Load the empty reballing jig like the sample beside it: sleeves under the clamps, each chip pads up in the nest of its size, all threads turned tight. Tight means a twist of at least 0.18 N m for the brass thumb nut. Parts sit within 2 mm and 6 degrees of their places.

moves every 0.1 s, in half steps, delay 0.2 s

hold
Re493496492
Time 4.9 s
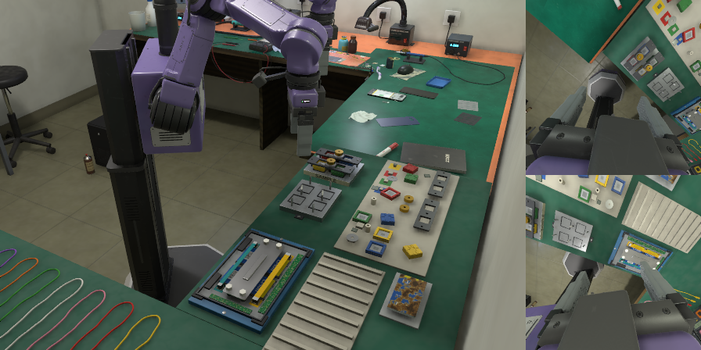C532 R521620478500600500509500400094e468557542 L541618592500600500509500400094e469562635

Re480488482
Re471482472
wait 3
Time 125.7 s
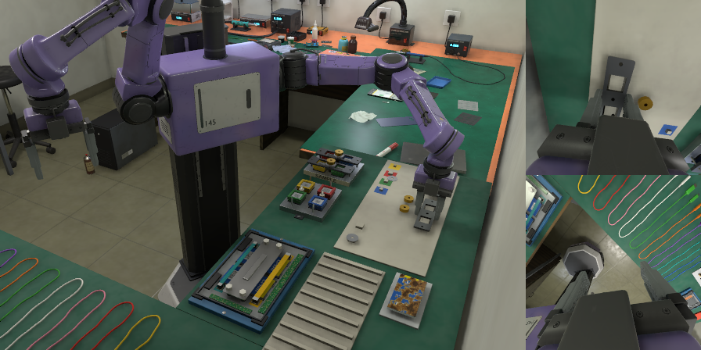C532 R404621450500600500413500451094e437554526 L608687502500600501411500546039e592618583

L500500500500500500492
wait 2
L491476503
L475454507
L444438514
L411442524
L384456532500500500500e504480541
L369472538e504486539
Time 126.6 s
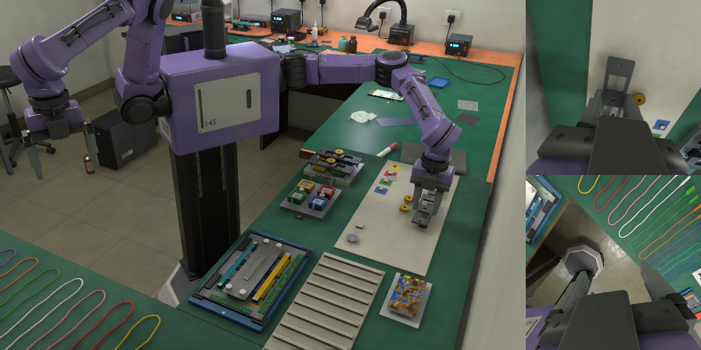C532 R404621450500600500413500451094e437554526 L605682503500600500411500546039e593615585

L363484538e503490531
L361490539e501488519
L359492539e499486509
L359492539e498486501
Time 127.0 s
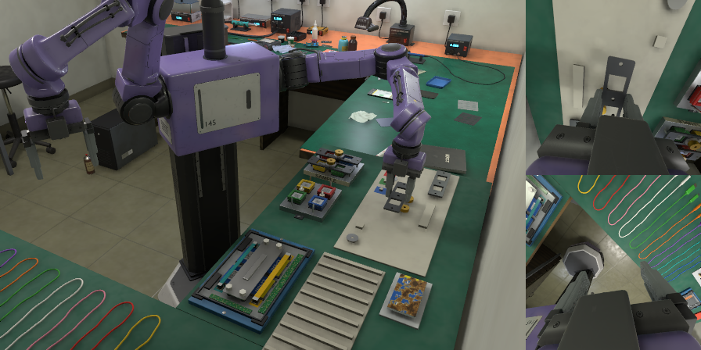C532 R404621450500600500413500451094e436555526 L586676508501600500411501546039e593612591

L359492539
L359492539
L359492539
L359494539
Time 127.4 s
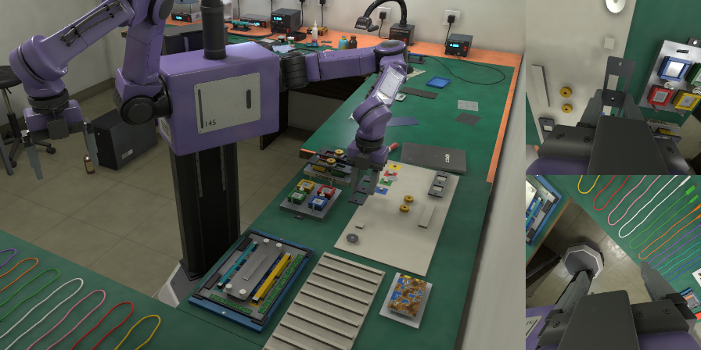C532 R404620450500600500413500451094e436555526 L564675514501600500411501546039e593610592

L363496538e486476452
L371500537
L394508531
L419514523
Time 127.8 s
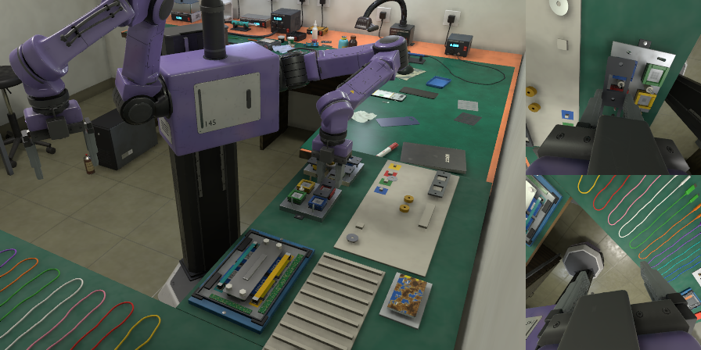C532 R404621450500600500413500451094e437555526 L542674520501600500411501546039e591605586

L450514514
hold
hold
hold
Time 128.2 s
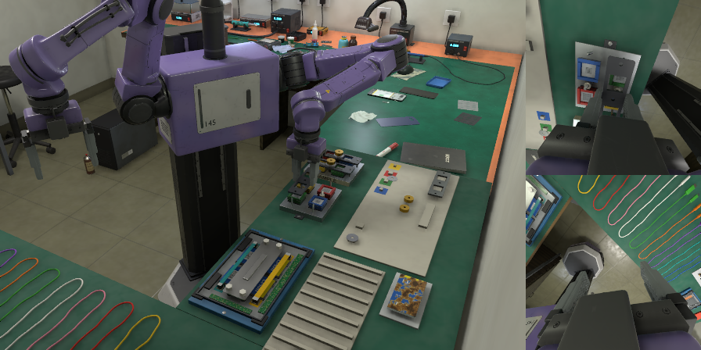C532 R403621450500600500413500451094e437555526 L527675524500600500411500546039e589603578

hold
L500506500
L500514500
L500520500
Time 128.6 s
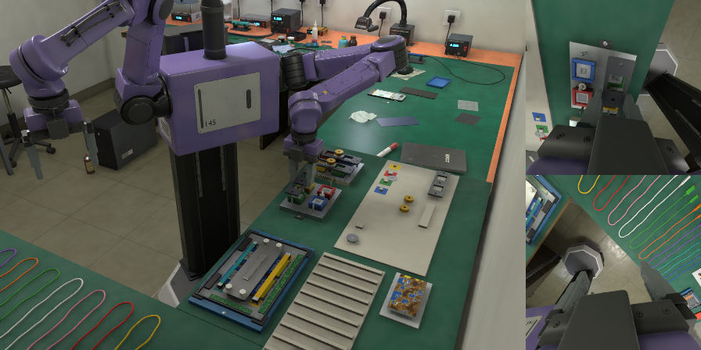C532 R404620450500600500413500451094e437555526 L526676524500600500411500546039e588603578

L500520500
L500520500
L500520500
L500518500
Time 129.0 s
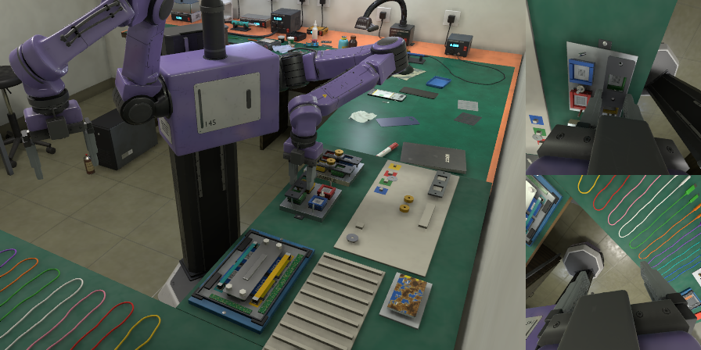C532 R404621450500600500413500451094e436555526 L526679524500600500411500546039e588604577

L500512500
L500506500
hold
hold
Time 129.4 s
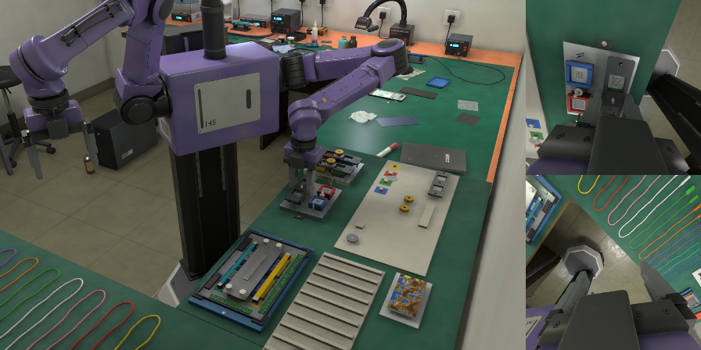C532 R404621450500600500413500451094e436555526 L526681524500600500411500546039e588605576

L500502500500500500510
L500502500500500500506
hold
hold
L500496500
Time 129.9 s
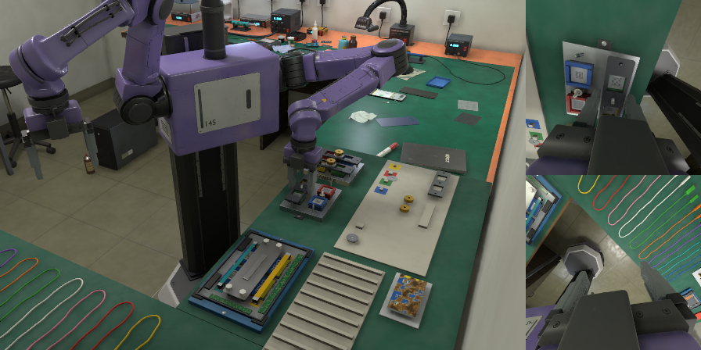C532 R404621450500600500413500451094e437555526 L526682524500600500411500546045e588605576

L503474501e501496508
L511452502500500500506
L545442507
L581446513
L611466519
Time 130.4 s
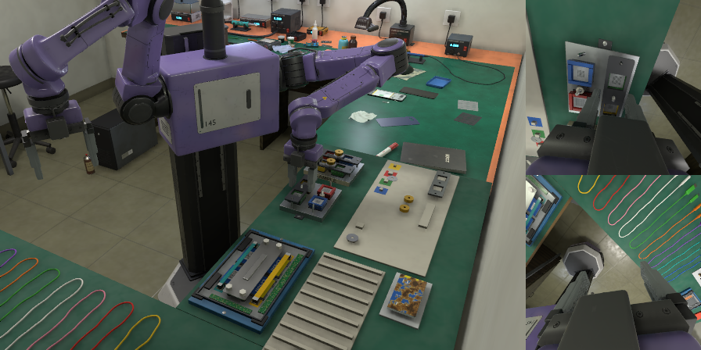C532 R404621450500600500413500451094e437555526 L527679524500600500411500546052e589605577

L627486521e524536612
L634500523e519546608
L638508522
L639512523
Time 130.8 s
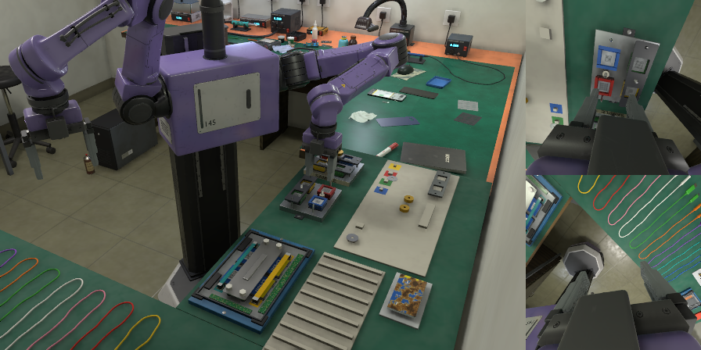C532 R404621450500600500413500451094e436555526 L541672526500600500411500546051e592605592

L639514523
L641514523
L641512523
L641512523
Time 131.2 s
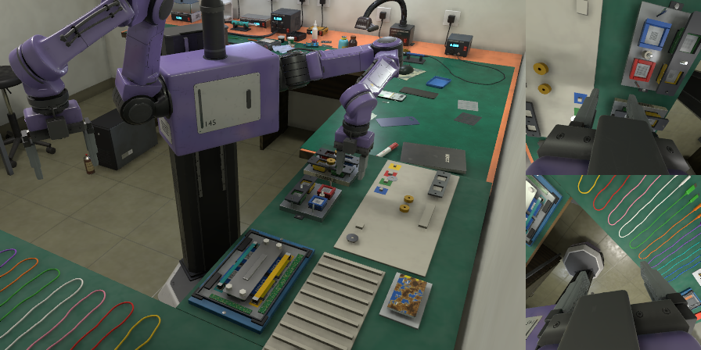C532 R404621450500600500413500451094e436555526 L563673530499600500411499546051e594612608

L641512523
L641514523
L641514523
L639512523
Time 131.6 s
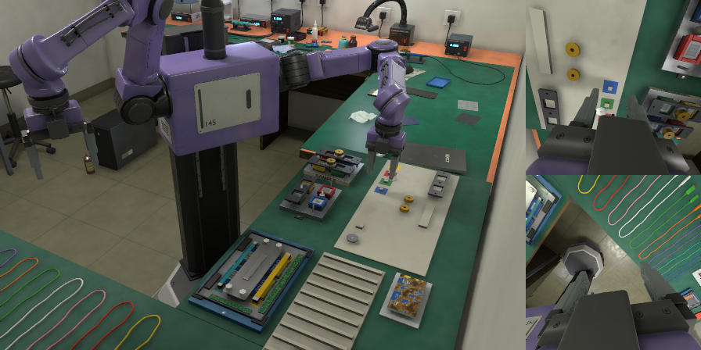C532 R404621450500600500413500451094e436555526 L585675533499600500411499546051e593616616

L638512522499502498500
L634512521
L627514519
L606516516
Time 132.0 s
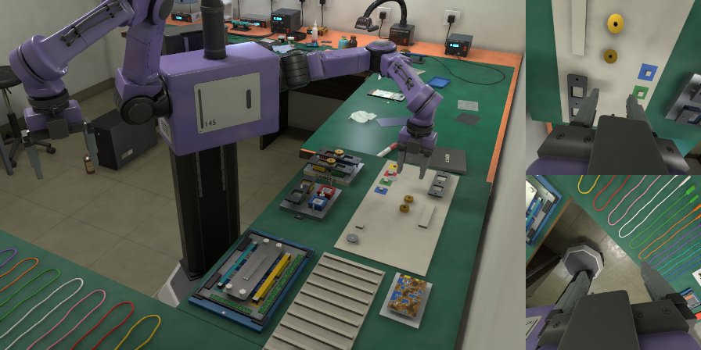C532 R404621450500600500413500451094e436555526 L607677536499600500411499546051e592618619

L583516512e505508485
L552512508e502504489
Le502508495
hold
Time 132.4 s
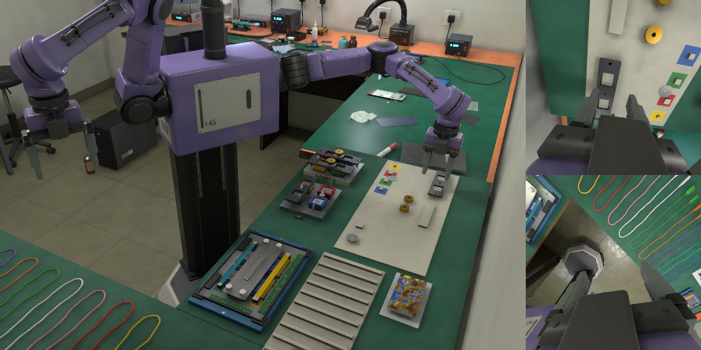C532 R404620450500600500413500451094e436555526 L625679539499600500411499547051e593618616

hold
hold
hold
L499516498500498500500
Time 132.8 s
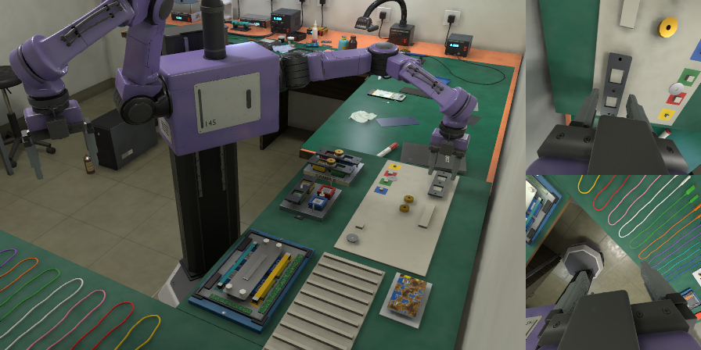C532 R404621450500600500413500451094e436555526 L628680540500600500411500547051e593619616

L497530497
L497538497
L497536499
L499526498
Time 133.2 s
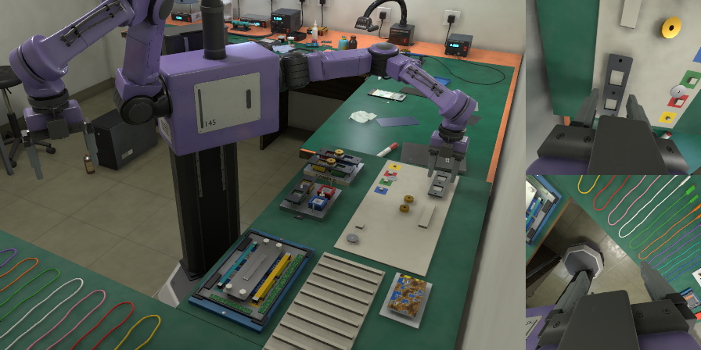C532 R404621450500600500413500451094e437555526 L628683540500600500411500546051e593619615

L500516500
hold
hold
hold
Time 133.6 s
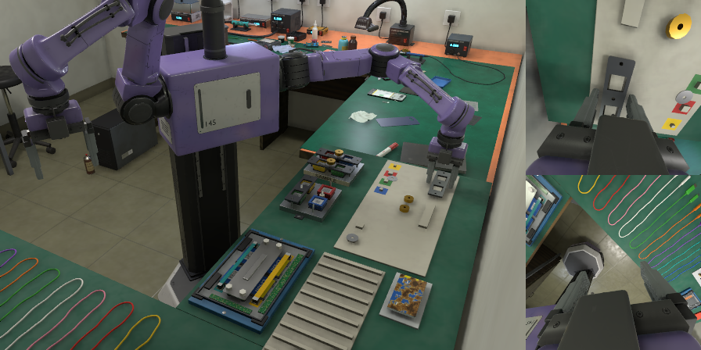C532 R404620450500600500413500451094e436555526 L628687539500600500411500546051e593620615

L500500500500500500481
hold
hold
hold
hold
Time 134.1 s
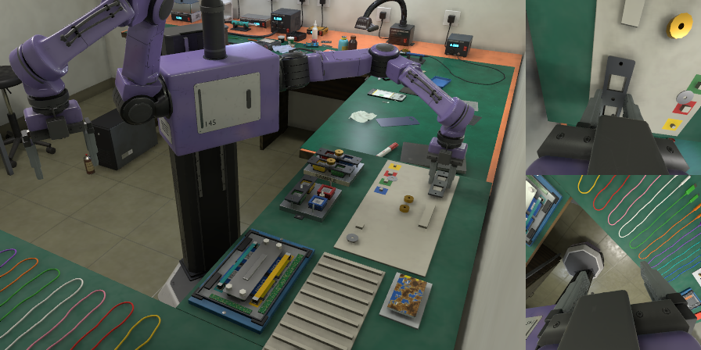C532 R404620450500600500413500451094e436555526 L628687539500600500411500546039e593620615

L500500500500500500492
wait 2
L483478495
L462458490
L427448482
L395452475
L371464467
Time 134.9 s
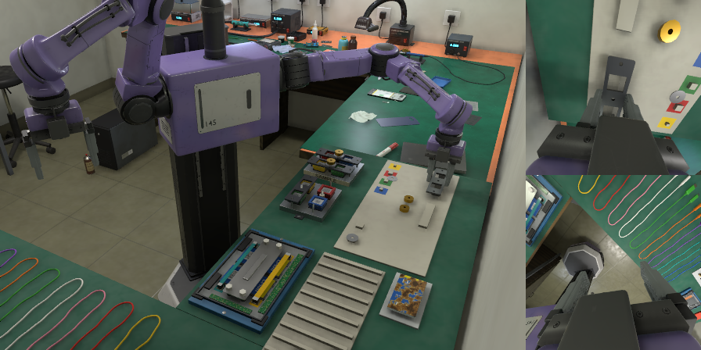C532 R404620450500600500413500451094e436555526 L625684538500600500411500546039e593619615

L359474465
L355480464
L353482465
L352484463
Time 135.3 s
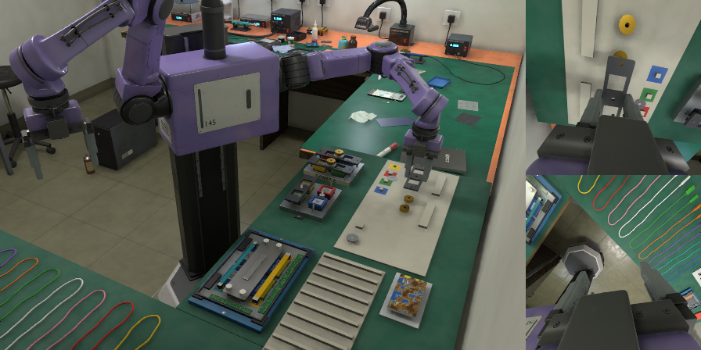C532 R404621450500600500413500451094e437555526 L605678533501600500411501546039e593618617

L352484463
L352484463e506476440
L353484465e503476428
L353484465
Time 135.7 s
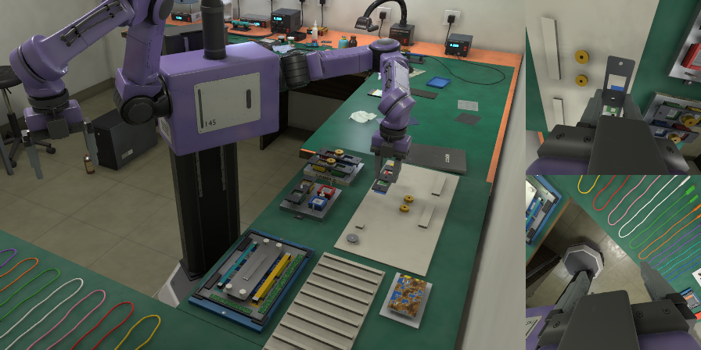C532 R404620450500600500413500451094e437555526 L582675528501600500411500546039e593615612

L355486464
L356490463
L363498465
L388512473e483478413
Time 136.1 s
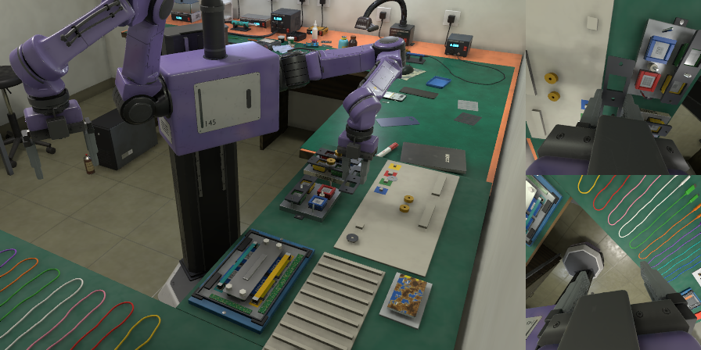C532 R404620450500600500413500451094e437554526 L559673522501600500411500546039e594610600

L418524479
L453522488
hold
L493506498
